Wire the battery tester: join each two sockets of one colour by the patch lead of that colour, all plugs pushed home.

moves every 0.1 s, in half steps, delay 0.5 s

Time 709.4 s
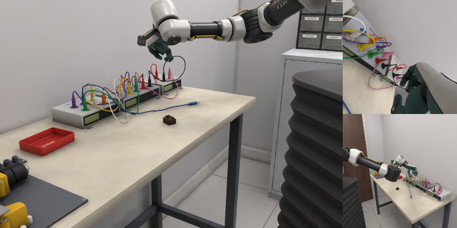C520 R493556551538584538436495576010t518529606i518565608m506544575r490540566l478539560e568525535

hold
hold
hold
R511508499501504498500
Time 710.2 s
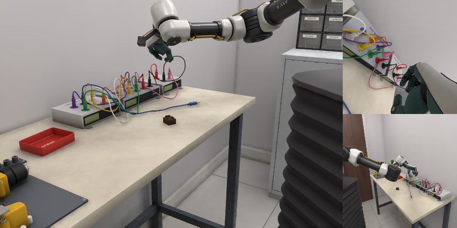C520 R493556551539584538436495576010t518529606i518565608m506544575r490540566l478539560e568524535

R560566501499510496500
R562566502501510496500
R557562503502510494500
R548554500500510494500
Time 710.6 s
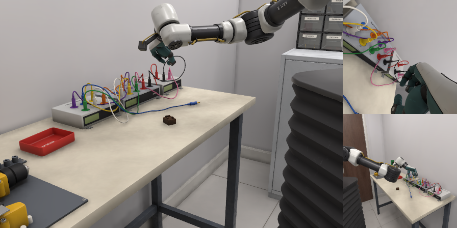C520 R496560551542583537439496579010t518529606i518565608m506544575r490540566l478539560e569526535

R539546500500510494500
R531534500501510496500
R523524500501510496500
R513512499
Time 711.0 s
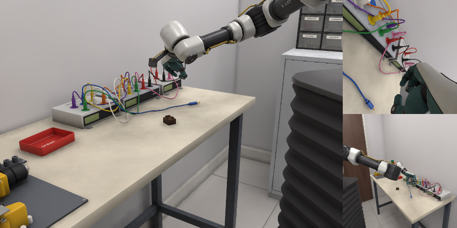C520 R508573552547581534444497583010t518529606i518565608m506544575r490540566l478539560e575520539

hold
hold
hold
R501512498
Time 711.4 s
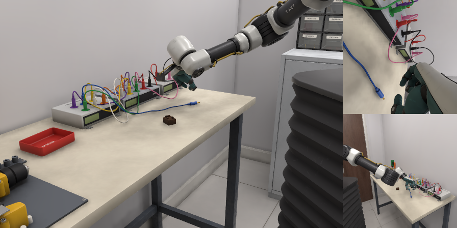C520 R516583552552579531450499586010t518529606i518565608m506544575r490540566l478539560e580528537

R502528499
R504544499501502498500
R502546501501502498500
R502542499
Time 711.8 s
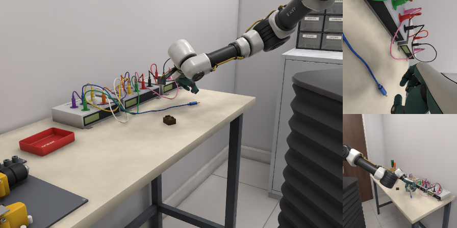C520 R518585552554579530452500588010t518529606i518565608m506544575r490540566l478539560e581531535

R501530498
R501520498
R501510498
R501504498
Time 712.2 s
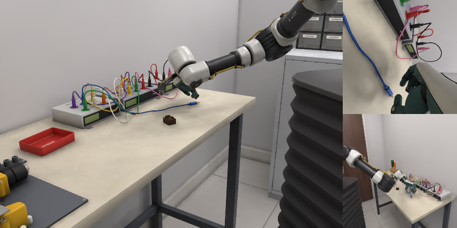C520 R518591553555579529453500588010t518529606i518565608m506544575r490540566l478539560e583538531

hold
hold
Rt500505500i500495500
hold
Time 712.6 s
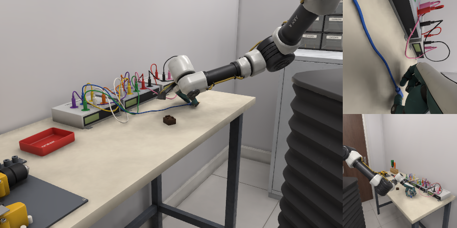C520 R518597553555578529453500588010t518529606i518565608m506544575r490540566l478539560e583545525

Ri501495500
Ri501495500
Rt500501500i501495500
Rt500502500i500495500
Rt500499499i500499499
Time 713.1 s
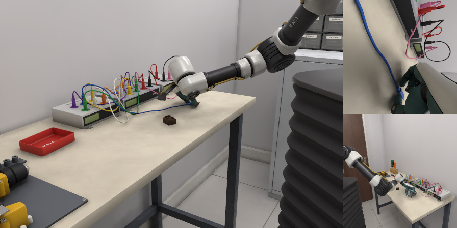C520 R518598553555578529453500588007t517532606i518563608m506544575r490540566l478539560e583546524

R503498497t500502498i500498498m500500497r500500498l501501498
Rr500500497
Rt501503499i501497499m500500497r500500497l501500497
Ri500498500m500500497r500500497l500500498
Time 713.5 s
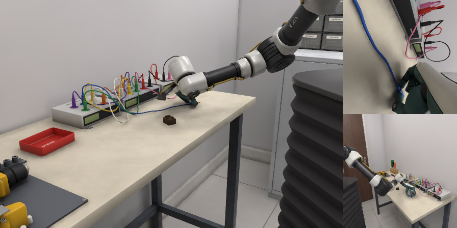C520 R518598553555578529453500588002t517534607i519558608m506544574r490540566l478539560e583546524

Rt500501500m500500497r500500497l500500498
Rm500500497r500501498l500501498
hold
hold
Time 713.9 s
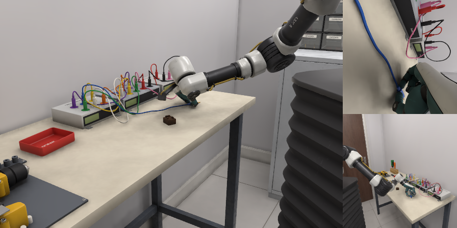C520 R518598553555578529453500588001t517534606i519557607m506544572r490540564l479540558e583546525

R497490495t501504498i501496498
R492482490t501507497i501494497m500500499r500501499l500500499
R482472481t501508496i502493496m500501497r500501498l500501498
R476468473t501509496i502492496m500500497r500501497
R467462462m500500497l500501498
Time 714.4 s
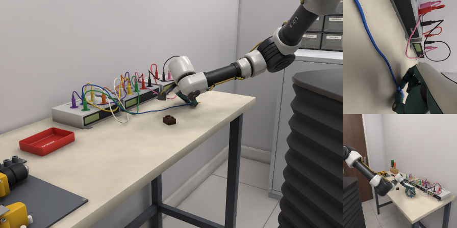C520 R518598553555578529453500588001t518534606i518557607m506544568r490541560l479540555e583546525

R460460456498500501500m500501498r500501498
R455456451488494507500l500500499
R452454446477486515500
R450452445470482519500
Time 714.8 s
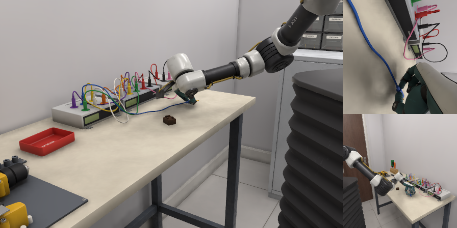C520 R516594551555578529453500588001t518535606i519557607m506544566r490542559l478541553e582546524

R450452445470482521500
R450454445468482520500t501510495i500491495r499500499l500500499
R449454443468482520500t501512494i501489494
R449456443468482520500t501510495i501491495m500500499
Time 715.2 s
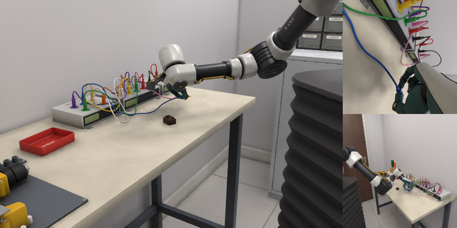C520 R508587542552581527451503587001t518535606i520557608m506545563r490543557l478542552e576549519

R449456443468482520500t501512494i501489494
R449458443468482520500t502513492i500487492
R447456442468482520500t503515491i502485491
R446458444470482521500t503517489i503484489
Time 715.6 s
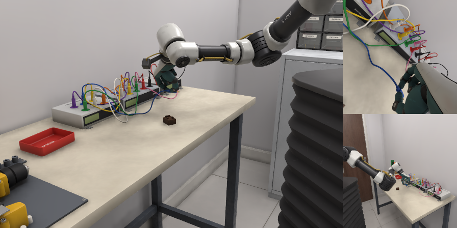C520 R497579531537592514439512578001t518535606i519557608m506545563r490543556l478542551e573541526

R446458444470482521500t503519488i504482488
R446460444468482520500
R445460444468482520500
R444460446468482520500
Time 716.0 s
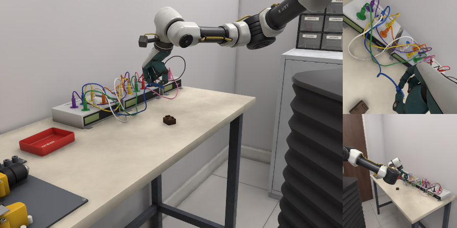C520 R487571520523597498428519567001t517535606i519557608m506545562r490543556l478542551e570529533

R445462444468482520500t502518489i504484490
R447462442470482521500t502515491i503487492r500501500
R447462442470482521500t502514491
R446464444469482523500t501509494i502491495
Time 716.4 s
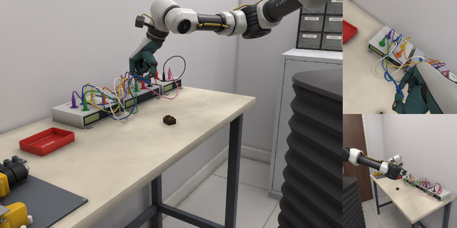C520 R476564509512597479418521553001t518535607i518557608m506545562r490543556l478542551e567521536

R448466447467484522500i502492495
R453468450468484520500t501510494i502491494
R460470456468482520500t501509495i501492495
R466476464470482521500
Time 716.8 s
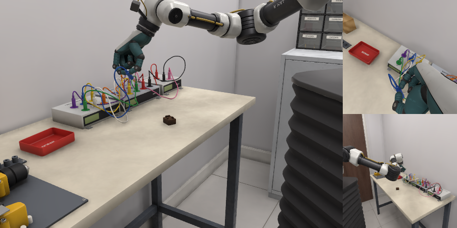C520 R465557497503592460409519538001t518535607i518557608m506545562r490543556l478542551e563525533

R472480472470482521500t501510494i502491495
R477486477470484521500t501509495i502492496
R484488483470484519500
R492492490480490513500
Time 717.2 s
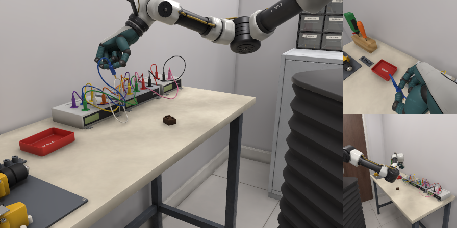C520 R455550487497581441404513523002t518534607i519557608m506545562r490543556l478542551e558531526

hold
hold
hold
hold
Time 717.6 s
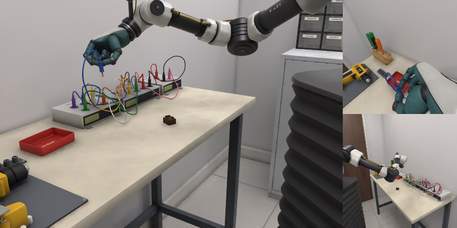C520 R449547481494566425400502510001t518535606i519557608m506545562r490543556l478542551e555532524

hold
R504498499
hold
hold
hold
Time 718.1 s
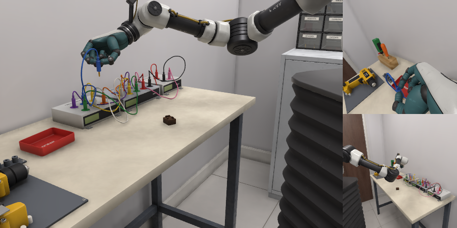C520 R448546480494561421400499506001t518535606i520557608m506545562r490543556l478542551e555532524

hold
B499497500
B496493500
B494487500
B491482500
B489476500
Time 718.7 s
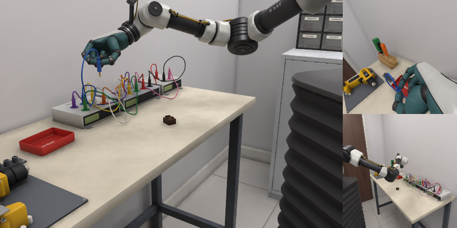C520 R448546480494561421400499506001t518535606i520557608m506545562r490543556l478542551e556532525

B487472501
B485469501
B483467501
B482464501
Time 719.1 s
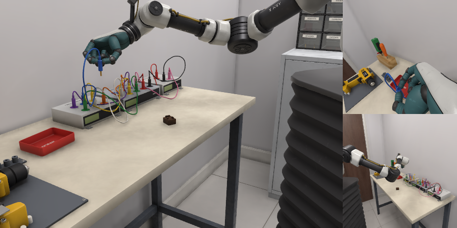C520 R449546484494561421400499506001t518535606i520557608m506545562r490543556l478542551e556532528

B482462500
B482461500
B481460501
B481461501
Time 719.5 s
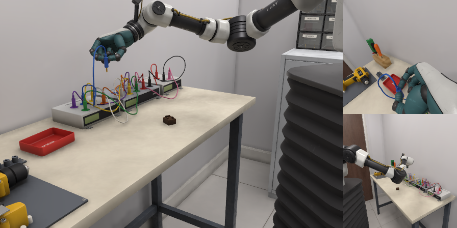C520 R451546498494561421400499506001t518535606i520557608m506545562r490543556l478542551e558531540

B482462501
B483465500
B484468500
B486471501
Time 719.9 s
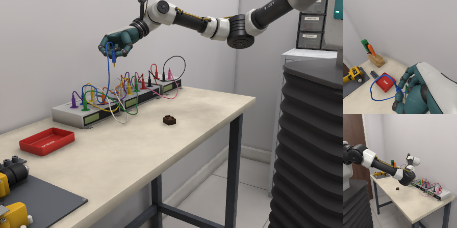C520 R454546515494561421400499506001t518535606i520557608m506545562r490543556l478542551e560532558

B488475501
B490480500
B493484500
B495489500
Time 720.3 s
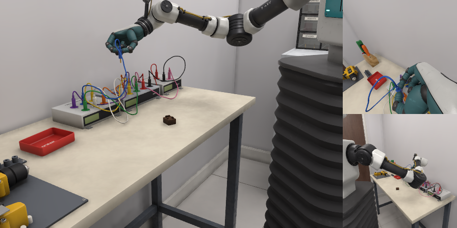C520 R456546533495561421400499506001t518535606i520557608m506545562r490543556l478542551e563532575

hold
hold
hold
hold
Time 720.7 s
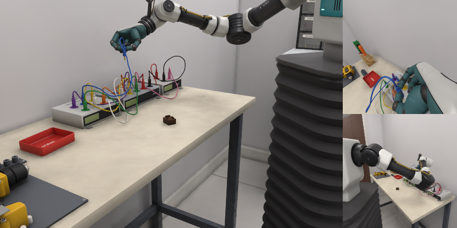C520 R458546544495561421400499506001t518535606i520557608m506545562r490543556l478542551e565532587

hold
hold
hold
hold
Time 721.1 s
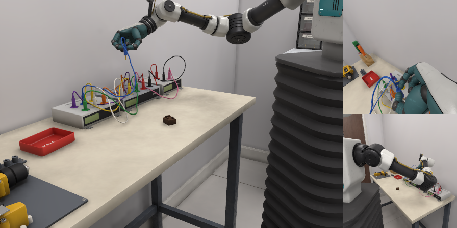C520 R458546545495561421400499506001t518535606i520557608m506545562r490543556l478542551e565532591

hold
hold
hold
hold
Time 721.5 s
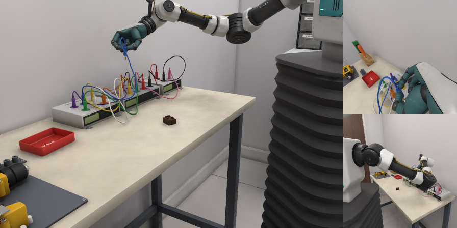C520 R458546546495561421400499506001t518535606i520557608m506545562r490543556l478542551e565532590

hold
hold
hold
hold
